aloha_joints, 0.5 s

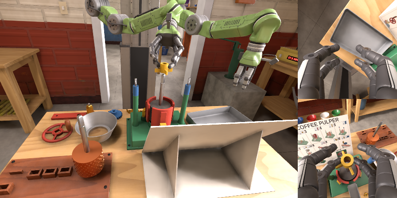R joints -49 -22 73 58 102 101 -62, 532 42 338, 77 -23 -60, -29 -96 0, 43, tips 19 -30 147, 18 30 146, -18 19 148, -18 -21 148. L joints 31 -5 68 41 133 130 -127, 472 433 221, 0 0 -100, 65 -76 0, 34, tips 18 26 147, 18 -24 147, -18 -25 147, -18 25 147. Torso joints 797. Base. Camera 1051 -90 490, -85 14 -50, 13 99 5
[0.540, -0.092, 1.179, 0.712, 2.324, 2.262, -2.222, 0.27, 0.018, 0.026, 0.147, 0.018, -0.024, 0.147, -0.018, -0.025, 0.147, -0.018, 0.025, 0.147, -0.853, -0.377, 1.280, 1.013, 1.778, 1.759, -1.074, 0.34, 0.019, -0.030, 0.147, 0.018, 0.030, 0.146, -0.018, 0.019, 0.148, -0.018, -0.021, 0.148, 0.797, 0.000, 0.000, 0.000]

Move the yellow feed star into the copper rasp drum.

[0.539, -0.093, 1.180, 0.713, 2.324, 2.262, -2.222, 0.27, 0.018, 0.025, 0.147, 0.018, -0.025, 0.147, -0.018, -0.025, 0.147, -0.018, 0.025, 0.147, -0.716, -0.409, 1.307, 1.068, 1.875, 1.687, -1.168, 0.35, 0.019, -0.030, 0.147, 0.018, 0.030, 0.146, -0.018, 0.012, 0.145, -0.018, -0.013, 0.146, 0.797, 0.000, 0.000, 0.000]
